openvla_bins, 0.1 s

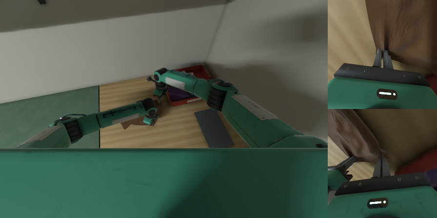R -31 -57 902, -8 67 74, 39 -66 64, 3. L -82 90 873, -1 50 87, 34 -81 47, 6. Base. Head 0 60. Camera 816, 0 -50 -87

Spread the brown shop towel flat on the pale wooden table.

128 128 128 128 128 128 9 128 127 128 128 128 128 13 128 128 128 128 128
